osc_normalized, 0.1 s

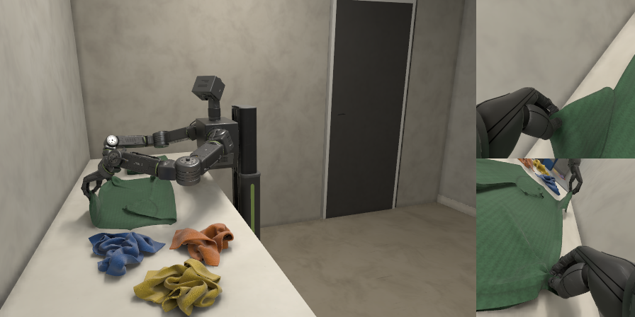R 610 -225 847, 0 0 -100, 34 94 0, 0, tips 14 39 102, 19 51 106, 5 51 106, -11 43 103, -23 45 92. L 635 248 914, 21 -6 -98, -93 30 -22, 0, tips 13 -41 101, 17 -52 106, 2 -49 105, -11 -43 103, -23 -45 92. Base. Camera 421 1654 1372, -28 -93 -24, -96 29 -2

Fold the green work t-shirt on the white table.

[0.000, 0.000, 0.000, 0.000, 0.000, 0.000, 1.00, 0.000, 0.000, 0.000, 0.000, 0.000, 0.000, 0.000, 0.000, 0.000, 0.000, 0.000, 0.000, 0.000, 0.000, 0.000, -0.006, -0.001, 0.001, 0.000, 0.000, 0.000, 1.00, 0.000, 0.000, 0.000, 0.000, 0.000, 0.000, 0.000, 0.000, 0.000, 0.000, 0.004, -0.006, 0.000, 0.000, 0.000, 0.000, 0.000, 0.000]
